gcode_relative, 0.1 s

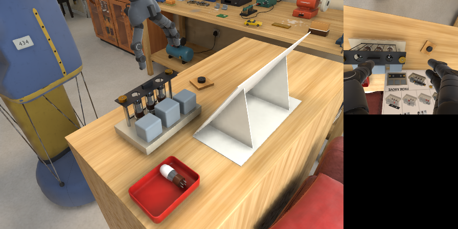R 717 130 235, 21 12 -97, 11 98 14, 137, tips 0 -80 177, 15 79 178, -15 79 178. Camera 1225 -464 593, -48 60 -63, 81 58 -7

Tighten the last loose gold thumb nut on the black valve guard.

G91 G1 X-10.2 Y-5.6 Z6.0 A-1.7 B-3.6 C9.6 S141.4
